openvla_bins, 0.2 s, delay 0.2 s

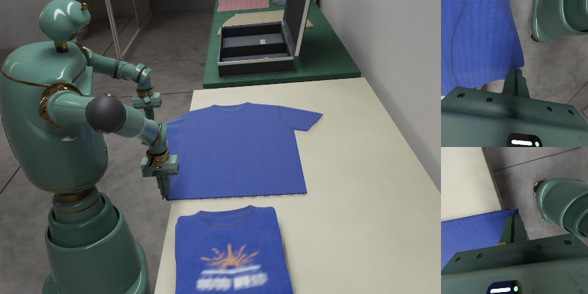R -179 142 1460, 10 86 49, -100 7 7, 4. L -291 -106 1903, 9 86 51, -100 7 6, 4. Base. Camera 864, -9 -86 -50

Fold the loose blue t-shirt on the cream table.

128 125 126 128 128 128 4 128 121 124 129 129 127 4 128 128 128
